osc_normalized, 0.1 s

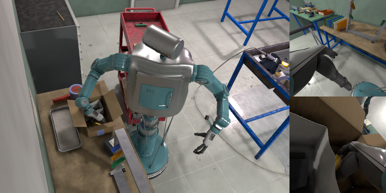R 165 -360 23, 4 1 -100, 21 98 2, 73, tips 15 1 125, 21 88 125, 4 89 125. L 300 290 169, -17 -57 -81, -98 -1 21, 96, tips 15 12 123, 21 -106 124, 4 -106 125. Base. Camera 1226 -86 1526, -68 1 -73, -10 99 11

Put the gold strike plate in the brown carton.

[0.000, 0.000, 0.000, 0.000, 0.000, 0.000, -0.20, 0.000, -0.012, 0.003, -0.002, 0.006, 0.000, 0.000, 0.000, 0.000, 0.000, 0.000, 0.000, 0.000, 0.000, 0.000, -1.00, 0.000, 0.000, 0.000, 0.000, 0.000, 0.000, 0.000, 0.000, 0.000, 0.000, 0.000, 0.000]
